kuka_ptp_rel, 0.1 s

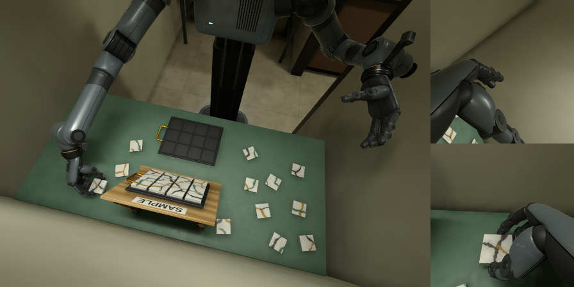R joints 38 39 -23 44 78 -40 7, 711 -383 28, 9 54 -84, 96 -26 -6, 29, tips 16 16 123, 26 79 125, 6 44 68, -13 40 60. L joints -23 39 43 129 -105 45 -94, 479 361 447, 73 -68 -2, -66 -71 25, 96, tips 17 13 122, 29 -106 123, 6 -107 125, -18 -107 121. Torso joints 774. Base. Camera 797 70 825, -42 -5 -91, -22 97 5

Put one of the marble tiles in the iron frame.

R: PTP_REL {A1 -2.27, A2 1.40, A3 -0.07, A4 4.42, A5 -2.04, A6 0.22, A7 3.99}
R: GRIP(13.6)
R: SET_index({index_x 0.0, index_y -1.1, index_z 0.6})
R: SET_middle({middle_x 0.0, middle_y 0.0, middle_z -1.8})
R: SET_ring({ring_x 0.0, ring_y 1.0, ring_z -1.8})
L: PTP_REL {A1 0.09, A2 0.07, A3 -0.11, A4 -0.06, A5 -0.12, A6 -0.01, A7 0.09}
